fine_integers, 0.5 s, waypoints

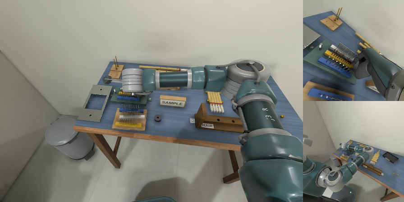R 576 -16 36, 6 -1 -100, 96 -28 6, 1, tips 15 35 124, 16 57 125, 7 44 66, -10 41 58, -21 40 53. Base. Head -8 50. Camera 130 -13 514, 63 -9 -77, -14 -99 0
57641,-1625,3602,24726,18590,691,63,1487,3521,12355,1584,5741,12486,665,4428,6551,-970,4089,5781,-2133,4007,5268,0,0,0,-1407,8741

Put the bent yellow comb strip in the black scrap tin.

57652,-1577,5098,24721,18592,698,0,1685,5405,11657,1872,3948,11741,670,4535,6303,-1064,4203,5616,-2132,4099,5127,17,-23,-1,-1398,8738
